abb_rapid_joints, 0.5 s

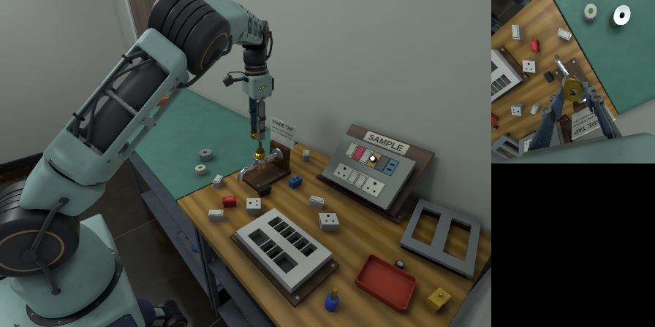R joints 9 48 51 70 -37 78 -124, 594 186 190, 1 -1 -100, 28 96 0, 42. Torso joints 336. Base. Camera 130 -399 560, 48 68 -55, 80 -60 -4
MoveAbsJ [8.9,47.7,51.0,70.3,-36.5,77.7,-124.1], vmax, fine, tool0;
g_MoveTo 42.2;
Set_torso [335.8];
Set_base [0.0,0.0,0.0];

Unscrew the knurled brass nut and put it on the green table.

MoveAbsJ [-3.4,47.9,45.8,65.2,-33.3,79.0,-97.0], vmax, fine, tool0;
g_MoveTo 32.9;
